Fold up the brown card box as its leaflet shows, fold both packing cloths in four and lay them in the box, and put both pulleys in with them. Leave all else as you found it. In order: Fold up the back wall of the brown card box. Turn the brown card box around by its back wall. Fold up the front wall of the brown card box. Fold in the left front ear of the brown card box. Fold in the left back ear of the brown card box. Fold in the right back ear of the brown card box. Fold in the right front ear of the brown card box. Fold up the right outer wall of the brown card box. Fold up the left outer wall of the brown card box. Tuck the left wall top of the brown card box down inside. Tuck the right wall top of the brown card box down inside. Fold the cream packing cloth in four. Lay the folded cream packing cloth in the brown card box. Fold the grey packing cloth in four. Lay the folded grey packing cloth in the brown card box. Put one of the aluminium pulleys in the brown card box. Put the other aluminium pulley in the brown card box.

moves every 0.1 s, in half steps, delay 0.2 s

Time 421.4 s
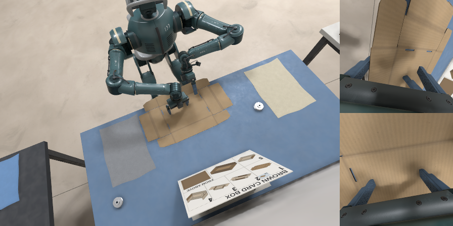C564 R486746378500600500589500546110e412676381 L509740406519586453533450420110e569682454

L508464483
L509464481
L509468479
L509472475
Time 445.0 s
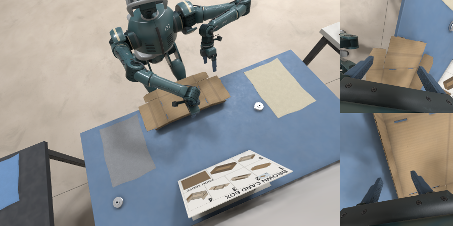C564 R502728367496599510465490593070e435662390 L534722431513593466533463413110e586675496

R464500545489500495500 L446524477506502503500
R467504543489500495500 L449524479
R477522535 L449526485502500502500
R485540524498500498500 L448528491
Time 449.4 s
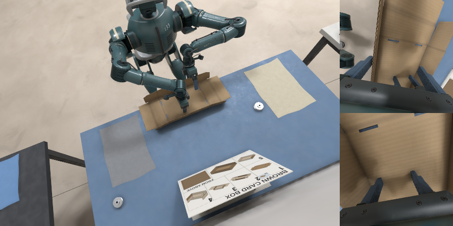C564 R492746381500600500465500594070e424659387 L511730408513593466532463413110e572675458

L511514464
L512518468
L510522470
L509524475
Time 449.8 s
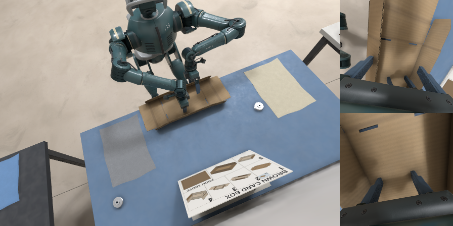C564 R492746381500600500465500594070e424659387 L513731401513593466532463413110e571676457

L505524479e497502496
L504522483e497504496
L504522485
hold
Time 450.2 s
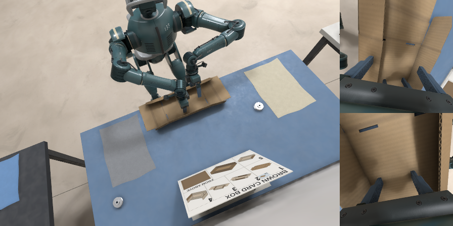C564 R492746381500600500465500594070e424660387 L514734398513593466532464413110e571677456

hold
L501510494
L500504498
L497494505
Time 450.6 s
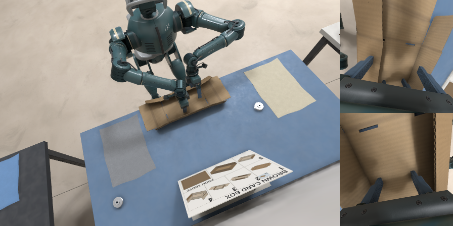C564 R492746381500600500465500594070e424660387 L514734398513594467532465412110e571677456

L494488513
L491484521
L490484528
L488490532
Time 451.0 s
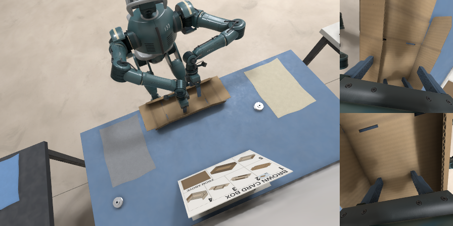C564 R492746381500600500465500594070e424659387 L513732400513593466532463413110e571676457

L488496534
L488502534
L488506532
L490512528
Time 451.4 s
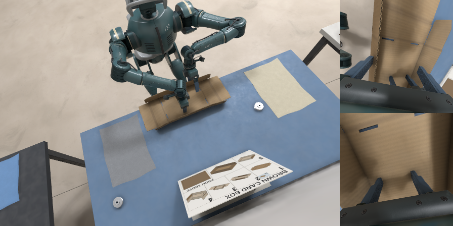C564 R492746381500600500465500594070e424659387 L511729408513593465533463413110e572675458

L493514521
L497510510
hold
hold
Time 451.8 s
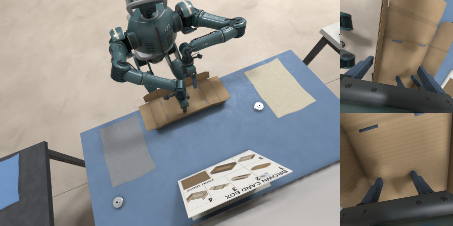C564 R492746381500600500465500594070e424659387 L508731413513593465533462413110e572675458

hold
hold
L500504498
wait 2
L502502498
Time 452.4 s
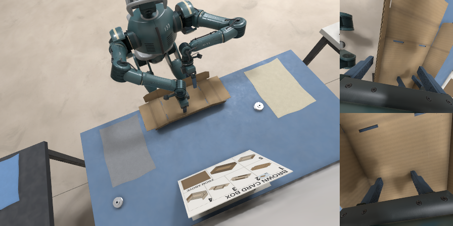C564 R492746381500600500465500594070e424659387 L508732413513593465533462413110e572676458

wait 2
L505500505504500501460
L508498513506500503460
L513494522509500505460
L516492530513500504460
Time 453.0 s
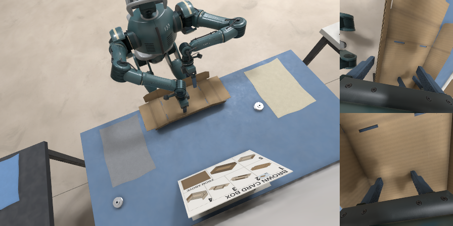C564 R492746381500600500465500594070e424659387 L509731416512594467533465412091e573675459

L519490534515500504460e516488530
L517492536517500506460
L519494536517500506460
L523496533515500506460
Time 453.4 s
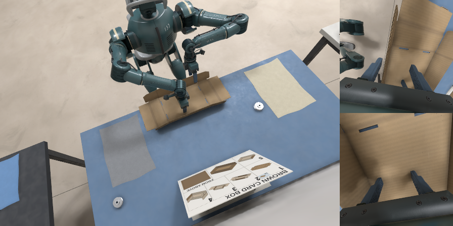C564 R492746381500600500465500594070e424660387 L512729422509597476534475409060e576674465

L525498533513500506460
L527502533513500504460
L527502533513500504467
L527502533515500504500
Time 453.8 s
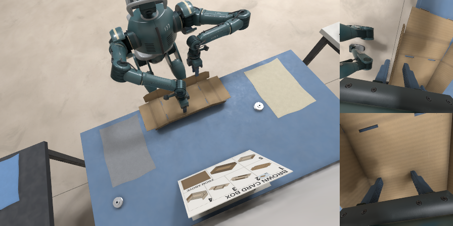C564 R492746381500600500465500594070e424660387 L517728430505599485535485408024e580675474

L527502533515500504500
L526504531513500504500
L523516523509500505500
L520528513506500503500
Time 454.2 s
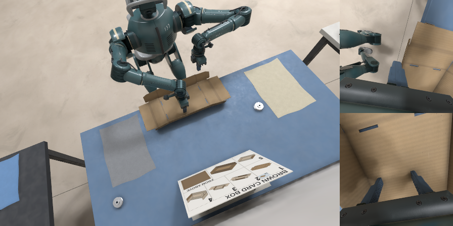C564 R492746381500600500465500594070e424660387 L522728437502600495535494407000e583676482

L517534508506500501500
L515534504
L512528502504500501500
L510522501
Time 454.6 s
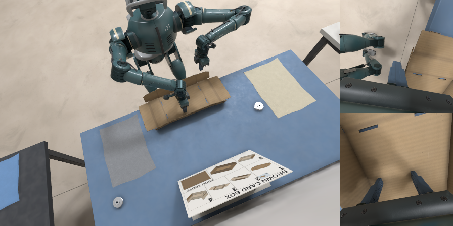C564 R492746381500600500465500594070e424660387 L526735440500600499535499406000e585680486

hold
L502506500
hold
hold
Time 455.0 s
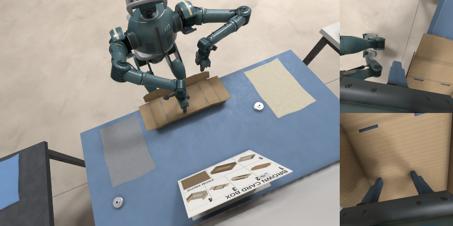C564 R492746381500600500465500594070e424660387 L527737440500600500535500406000e585681488

L510500472e499492490
L517500447
L520500441
L517502445
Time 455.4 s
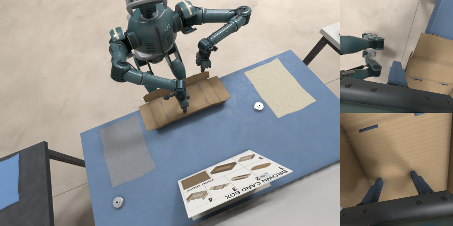C564 R492746381500600500465500594070e424659387 L529737434500600500535500406000e585680485

L513502446
L504504443
L492502443
L478502444
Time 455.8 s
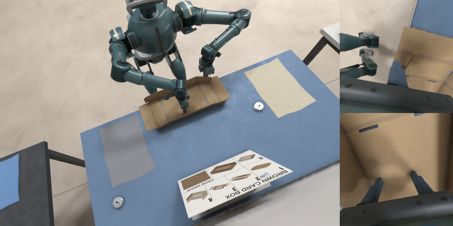C564 R492746381500600500465500594070e424659387 L531737424500600500535500406000e583681478

L467500450
L460500459e475490449
L456502472
L453502482
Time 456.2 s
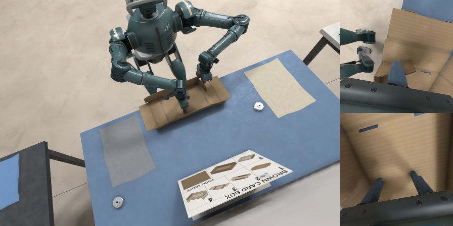C564 R492746381500600500465500594070e424659387 L525737414500600500535500406000e578680467

L453502492
L454502500
L457502508
L459502514
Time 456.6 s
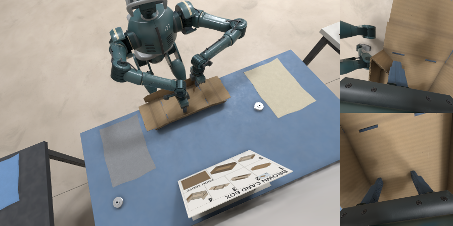C564 R492746381500600500465500594070e424660387 L515737412500600500535500406000e573679459

L466502517
L474502516
L487502508
hold
